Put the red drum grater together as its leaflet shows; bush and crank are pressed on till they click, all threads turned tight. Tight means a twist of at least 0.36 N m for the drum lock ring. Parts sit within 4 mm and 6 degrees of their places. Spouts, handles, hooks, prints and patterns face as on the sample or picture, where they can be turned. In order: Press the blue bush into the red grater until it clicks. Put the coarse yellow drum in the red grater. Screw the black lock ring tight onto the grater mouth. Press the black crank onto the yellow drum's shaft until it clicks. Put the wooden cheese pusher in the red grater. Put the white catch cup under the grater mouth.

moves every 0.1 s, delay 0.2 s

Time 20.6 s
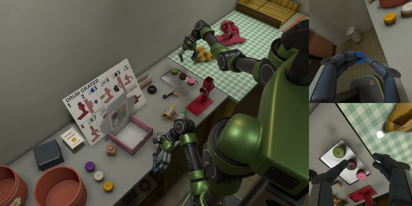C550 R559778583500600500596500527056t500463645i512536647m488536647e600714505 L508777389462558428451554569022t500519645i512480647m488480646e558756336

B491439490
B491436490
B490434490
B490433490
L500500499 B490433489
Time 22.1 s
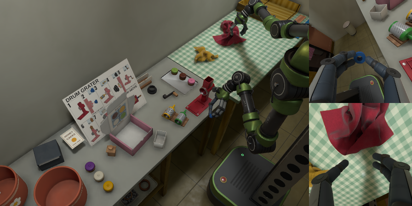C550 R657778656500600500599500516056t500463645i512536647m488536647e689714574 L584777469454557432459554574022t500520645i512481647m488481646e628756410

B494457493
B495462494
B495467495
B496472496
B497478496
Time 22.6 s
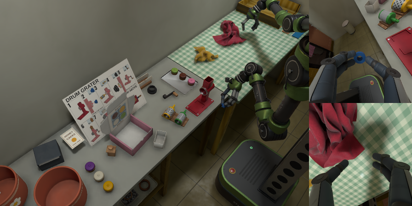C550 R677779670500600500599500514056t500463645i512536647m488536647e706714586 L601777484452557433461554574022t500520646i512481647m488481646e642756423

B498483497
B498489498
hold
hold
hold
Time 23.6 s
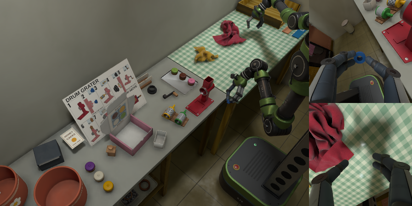C550 R687779675500600500599500513056t500463645i512536647m488536647e717714592 L609777491452557434462554575022t500520646i512481647m488481646e651756431

L494501532490503506500
R499499498 L493501542487504508500
L491501553484505509500
L490501560482506510500
L491500564482506511500
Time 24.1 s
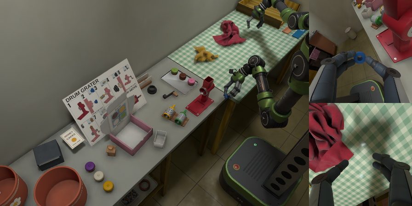C550 R687778675500600500599500513056t500463645i512536647m488536647e717714592 L607777502446545429460560569022t500520646i512481647m488481646e650756442

L492500563482507511500
L494501558482506511500
L495502549483506510500
L490502529485505508500
L485502509488503507500
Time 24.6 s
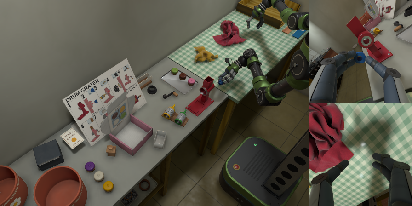C550 R687779676500600500599500513056t500463645i512536647m488536647e717714592 L602777529435514426454571554022t500520646i512481647m488481646e649749471

L482501493492502504500
L483500486
L489499488
hold
hold
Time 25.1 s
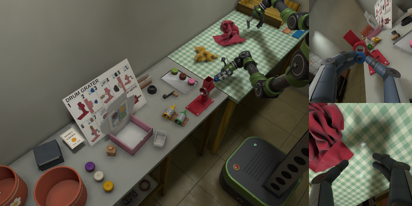C550 R687778675500600500599500513056t500463645i512536647m488536647e717714592 L596777532432499427451574545022t500520646i512481647m488481646e648745480

hold
hold
L500500498
hold
hold
hold
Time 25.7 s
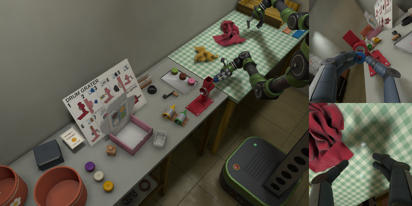C550 R687778676500600500599500513056t500463645i512536647m488536647e717714592 L596777531431499427451574545022t500520646i512481647m488481646e648746479

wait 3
L499498498
hold
L500499498
hold
hold
L495500493
L490500487500500501500
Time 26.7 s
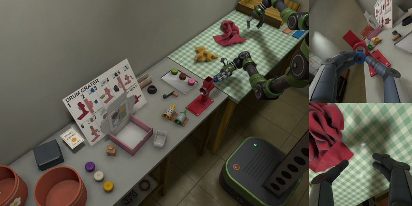C550 R687778675500600500599500513056t500463645i512536647m488536647e717714592 L596777531431499427451574545022t500520646i512481647m488481646e648746478

L485500482
L483499481
L485500483
L488499486
hold
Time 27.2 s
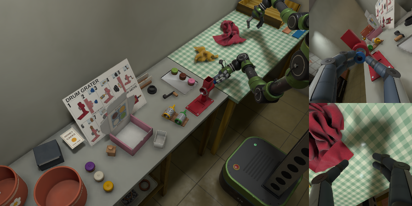C550 R687778675500600500599500513056t500463645i512536647m488536647e717714592 L591777525431498427450574545022t500520646i512481647m488481646e646749472

L497499496
hold
hold
L499499496
L497499495
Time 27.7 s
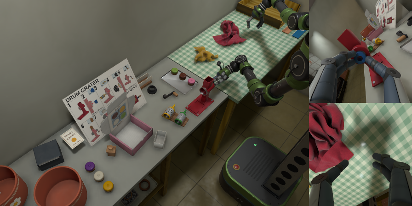C550 R687779676500600500599500513056t500463645i512536647m488536647e717714592 L588777523431498427450574545022t500520646i512481647m488481646e646749471

L496499494
L496499495
hold
hold
hold
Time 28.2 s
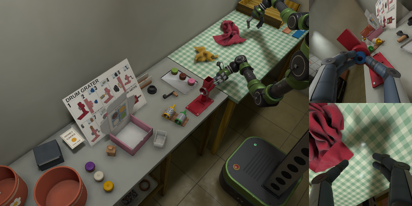C550 R687779676500600500599500513056t500463645i512536647m488536647e717714592 L588777522431498427451574545022t500520646i512481647m488481646e646750470

L498499496t500496499m500502500
Lt500499500i500501500m500501500
Lt500501500i500499500m500499500
Lt500502500i500498500m500498500
Lt500504500i500496500m500497500
Lt500505500i500495500m500495500
Lt500507501i500493500m500494500
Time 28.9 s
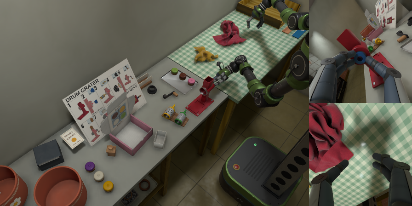C550 R687779676500600500599500513056t500463645i512536647m488536647e717714592 L588777522431498428451574545024t500521645i512480647m488480647e646750470

Lt500507501m500494500
Lt500507501i500495500m500495500
Lt500507501i500497500
Lt500503501i500499500m500501500
Li500501500m500501500
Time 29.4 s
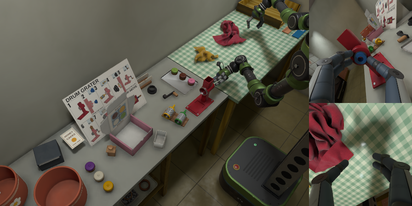C550 R687779675500600500599500513056t500463645i512536647m488536647e717714592 L588777522431498427450574545036t500526645i512474647m488473647e646750469

Lt500494499i500504500m500503500
Li500504499
Lm500503499
hold
hold
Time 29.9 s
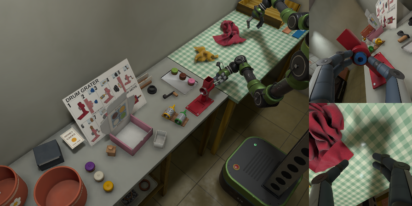C550 R687779676500600500599500513056t500463645i512536647m488536647e717714592 L587777522431498427450574545035t500526645i512474647m488473647e646750469

L504500503m500502500
L509499507
L515492504
L516485497t500503501i500499501m500500501
L512484491t500503501
L505488489m500499500
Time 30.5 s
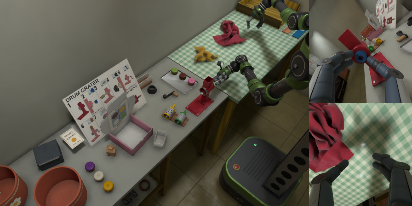C550 R687779675500600500599500513056t500463645i512536647m488536647e717714592 L590776523431498427450574545031t500524645i512476646m488475646e647750470

L500493490
L496497492
L494499492
L494500493
L493500491
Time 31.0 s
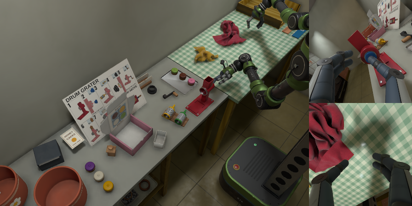C550 R687778675500600500599500513056t500463645i512536647m488536647e717714592 L592772520431498427450574545035t500526645i512474647m488474646e647751466

L491499490
L490499489
L489499488t500503501
L488499487t500504502
L487499486t500505502
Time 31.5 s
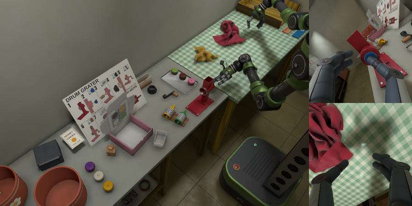C550 R688779676500600500599500513056t500463645i512536647m488536647e717714592 L591772519430499428452574546033t500524644i512474647m488474646e647752465

Lt500506503
Lt500507504
Lt500508504
Lt500509505
hold
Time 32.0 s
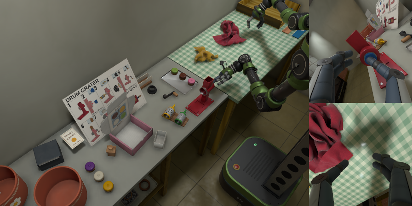C550 R688779676500600500599500513056t500463645i512536647m488536647e717715592 L591772519430500429453574547032t500523643i512474647m488474646e647752463

Lt500510505
R501497498 L492499491t500511505
R505497500 L499499497t500512505
R507496502 L507499505499499501500t500521504i500493500m500493500
R505497501 L516499514500502499500t500522503
L525501520501507496500t500523501
L532502523501513492500t500521500
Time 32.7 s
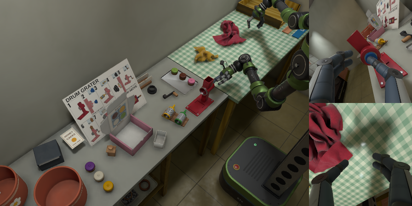C550 R688778676500600500599500513056t500463645i512536647m488536647e717712593 L592771519431499428452575546038t500526646i512471647m488471647e648751466

L536502519502518488500t500501498
L539502511502523485500t500490498
L541504503503527482500t500488498
L542505497502529481500t500492499
L542506494503531480500
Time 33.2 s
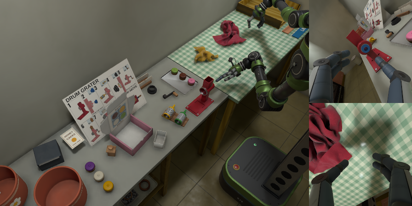C550 R689779677500600500599500513056t500463645i512536647m488536647e718712594 L606773528416513446476579556055t500540646i512467647m488467647e652753459

L542507492502531480500
L542507491503531479500
L541506490503531479500
L541506489503531479500
L540506488503531480500
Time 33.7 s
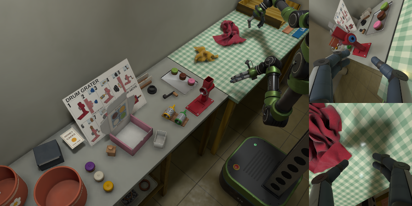C550 R689778677500600500599500513056t500463645i512536647m488536647e718712594 L624777527409541489527576559050t500534645i512467647m488467647e651756438

L538506489502530481500
L535506490502527483500
L530505491502523485500
L526504492502520487500
L519503494502515490500
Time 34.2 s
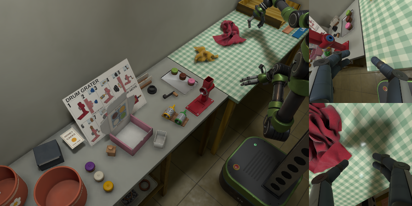C550 R689778677500600500599500513056t500463645i512536647m488536647e718711594 L641780524428564527569561540050t500534645i512467647m488467647e646755420

L511502496
hold
L501500499500501499500
L500499499
hold
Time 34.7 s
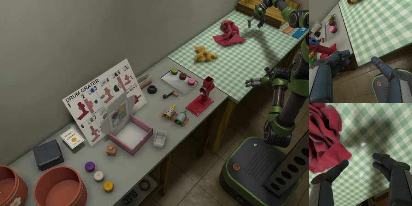C550 R689778677500600500599500513056t500463645i512536647m488536647e718711594 L647781523441570539580552529050t500534645i512467647m488467647e645754415

hold
hold
R500498498
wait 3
B500502500
B501506500
R499498498 B501512500
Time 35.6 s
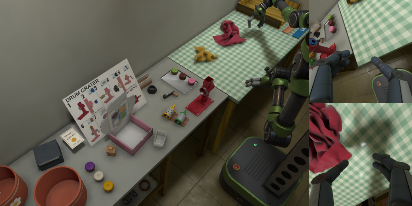C550 R689778677500600500599500513056t500463645i512536647m488536647e718712594 L647781523441571539581551529050t500534645i512467647m488467647e645754415

B502519500
B503526500
B504532500
B504538501
B505543501
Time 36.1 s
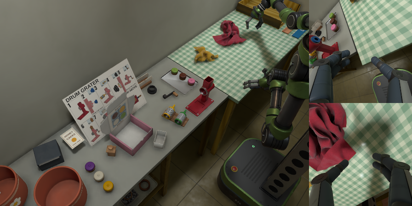C550 R682778671500600500599500513056t500463645i512536647m488536647e709712587 L640781517441570539581552529050t500534645i512467647m488467647e637754407

B505548501
B506553500
B506558500
B507562500
B507566501
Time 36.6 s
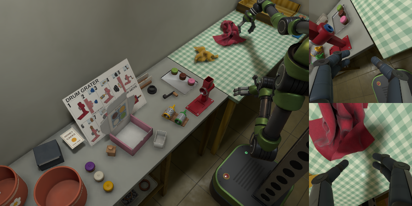C550 R662778655500600500599500513056t500463645i512536647m488536647e688712570 L621781501441570539581552529050t500534645i512467647m488467647e616754391

B508569501
B508571501
B508572501
B508574501
B509575501
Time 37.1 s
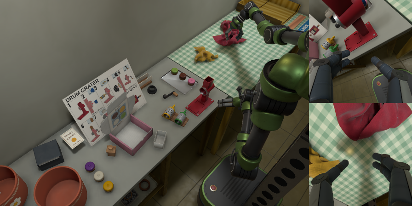C550 R634778632500600500599500514056t500463645i512536647m488536647e660712547 L593781478441571539581551529050t500534645i512467647m488467647e588754367

B509575500
B508574500
B508574501
B508572501
B508570501
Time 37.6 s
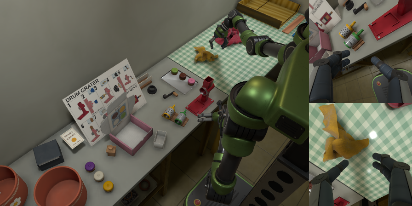C550 R603778607500600500599500514056t500463645i512536647m488536647e629711521 L562781453441571539581551529050t500534645i512467647m488467647e558754342

B507567501
B507564501
B507559500
B506555500
B505551500
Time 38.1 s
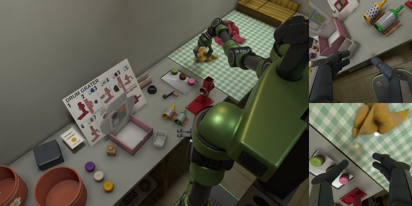C550 R577778586500600500599500514056t500463645i512536647m488536647e606711503 L537781431441571539581551529050t500534645i512467647m488467647e536754323

B505546501
B505540501
B504534500
B503528500
B503522500
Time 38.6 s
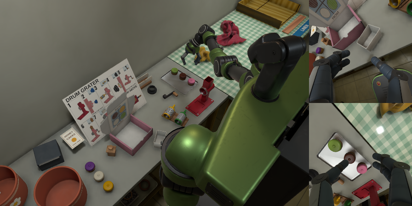C550 R556778569500600500599500514056t500463645i512536647m488536647e586711486 L516781414441571539581551530050t500534645i512467647m488467647e516754306

B502516500
B501509500
hold
hold
hold
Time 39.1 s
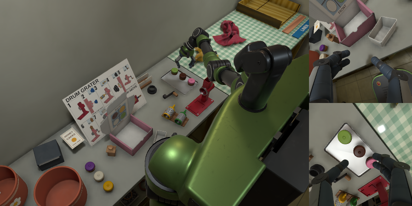C550 R548778562500600500599500514056t500463645i512536647m488536647e578711479 L508781407441571539581551530050t500534645i512467647m488467647e508754299

hold
hold
hold
hold
hold
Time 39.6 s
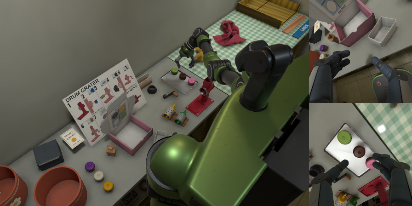C550 R548778562500600500599500514056t500463645i512536647m488536647e578711479 L509781408441571539580552529050t500534645i512467647m488467647e508754299

hold
hold
hold
hold
L501497509501504498500
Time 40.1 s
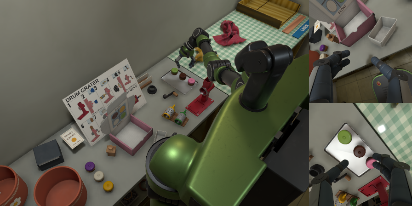C550 R548778562500600500599500514056t500463645i512536647m488536647e578711479 L508781408441571539580552530050t500534645i512467647m488467647e508754299

L503495520501507495500
L505492534501512492500
L506490544501515490500
L507487555502520488500
L507485563502523485500
L507483569503526483500
